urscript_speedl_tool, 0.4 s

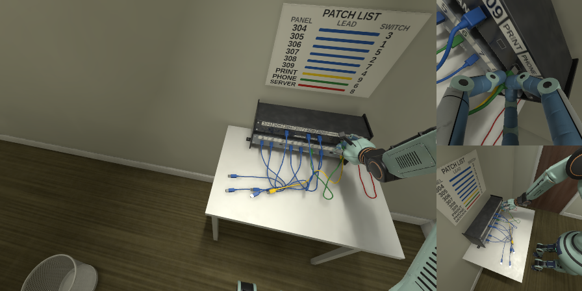R 496 583 463, 14 61 78, 93 -34 10, 4, tips 0 -13 145, 2 1 140, -10 9 146. Base. Camera 758, 0 78 62, 100 0 0

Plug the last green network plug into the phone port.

speedl(in_tool([0.010, 0.008, 0.014, 0.01, 0.01, 0.03]), a=5)
rq_move(255)
set_thumb([0.000, 0.000, 0.000])
set_index([0.000, 0.000, 0.000])
set_middle([-0.003, -0.002, 0.000])
set_base([0.000, 0.000, 0.000])
